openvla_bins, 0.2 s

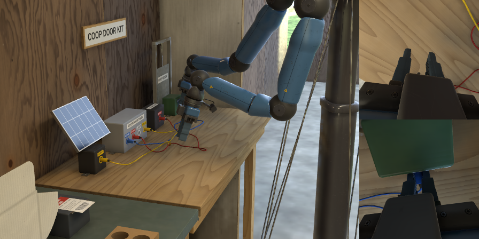R 15 -82 2785, -26 90 35, 33 -26 91, 14. L 8 62 2077, -30 93 21, -18 -27 94, 30. Base. Camera 732, -1 -96 -27

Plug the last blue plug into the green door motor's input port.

134 129 126 128 128 128 0 128 128 128 128 128 128 81 128 128 128
